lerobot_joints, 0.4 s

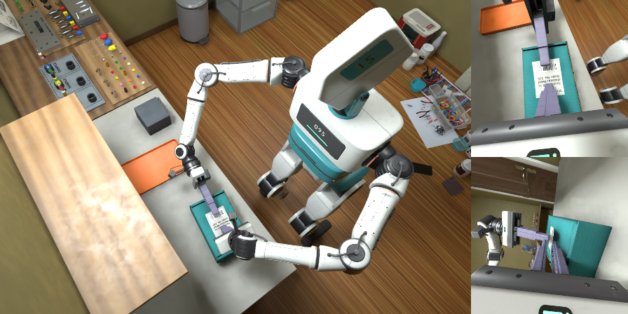R joints 83 41 -123 78 -156 -47 -41, 527 -55 884, 14 97 -21, -3 -20 -98, 13. L joints 88 24 -98 72 -63 63 -59, 536 17 880, -7 -50 -86, -99 15 0, 0. Torso joints 338. Base. Camera 752 282 2120, -31 -34 -89, -80 60 4
{"right_j1.pos": 82.7, "right_j2.pos": 41.4, "right_j3.pos": -122.7, "right_j4.pos": 77.9, "right_j5.pos": -156.4, "right_j6.pos": -47.3, "right_j7.pos": -41.1, "right_grip.pos": 10, "left_j1.pos": 88.1, "left_j2.pos": 24.2, "left_j3.pos": -98.1, "left_j4.pos": 71.6, "left_j5.pos": -63.0, "left_j6.pos": 63.4, "left_j7.pos": -59.1, "left_grip.pos": 0, "t1.pos": 337.6, "forward.pos": 0.0, "left.pos": 0.0, "turn_left.pos": 0.0}

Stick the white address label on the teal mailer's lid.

{"right_j1.pos": 83.7, "right_j2.pos": 44.0, "right_j3.pos": -123.9, "right_j4.pos": 78.0, "right_j5.pos": -157.6, "right_j6.pos": -50.0, "right_j7.pos": -40.3, "right_grip.pos": 10, "left_j1.pos": 87.7, "left_j2.pos": 23.9, "left_j3.pos": -98.4, "left_j4.pos": 71.2, "left_j5.pos": -63.3, "left_j6.pos": 63.3, "left_j7.pos": -59.2, "left_grip.pos": 0, "t1.pos": 337.2, "forward.pos": 0.1, "left.pos": 0.0, "turn_left.pos": 0.0}
